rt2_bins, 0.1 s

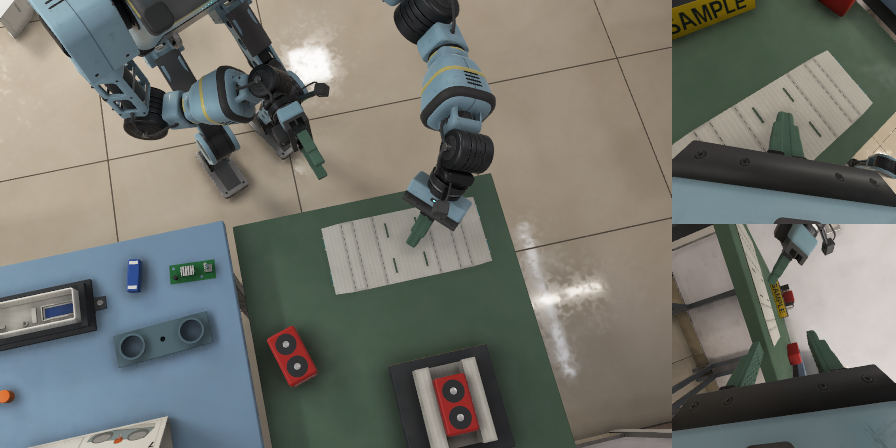R 478 -41 41, 99 -16 1, -2 -6 100, 62. L 706 10 37, 19 -61 -77, -96 -29 0, 0. Camera 885 -313 1227, -24 18 -95, 62 78 0

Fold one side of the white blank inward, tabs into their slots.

0 127 127 124 124 130 113 111 128 128 128 128 128 128 254
